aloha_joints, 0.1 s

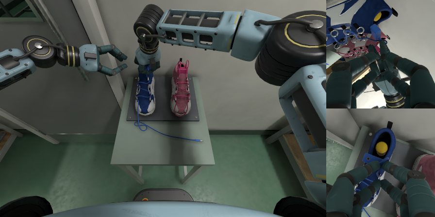R joints 105 3 -105 68 -88 65 -45, 597 67 997, 37 14 -92, 37 -93 0, 0, tips 19 -8 130, 19 8 131, -19 5 131, -19 -5 131. L joints 84 69 -86 104 -47 37 -11, 560 153 1052, 40 -81 -44, 74 0 67, 12, tips 19 14 131, 19 -14 131, -19 -14 131, -19 14 131. Torso joints 681. Base. Head 0 55. Camera 138 2 1371, 56 0 -83, 0 -100 0
[1.460, 1.204, -1.493, 1.818, -0.819, 0.646, -0.198, 0.11, 0.019, 0.014, 0.131, 0.019, -0.014, 0.131, -0.019, -0.014, 0.131, -0.019, 0.014, 0.131, 1.830, 0.049, -1.830, 1.195, -1.541, 1.141, -0.779, 0.00, 0.019, -0.008, 0.130, 0.019, 0.008, 0.131, -0.019, 0.005, 0.131, -0.019, -0.005, 0.131, 0.681, 0.000, 0.000, 0.000, 0.001, 0.959]

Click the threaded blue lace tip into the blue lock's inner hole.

[1.461, 1.202, -1.493, 1.815, -0.819, 0.648, -0.197, 0.12, 0.019, 0.015, 0.131, 0.019, -0.015, 0.131, -0.019, -0.014, 0.131, -0.019, 0.015, 0.131, 1.830, 0.041, -1.823, 1.172, -1.522, 1.161, -0.801, 0.00, 0.019, 0.003, 0.126, 0.019, -0.010, 0.122, -0.019, -0.013, 0.122, -0.019, 0.013, 0.122, 0.681, 0.000, 0.000, 0.000, 0.001, 0.959]
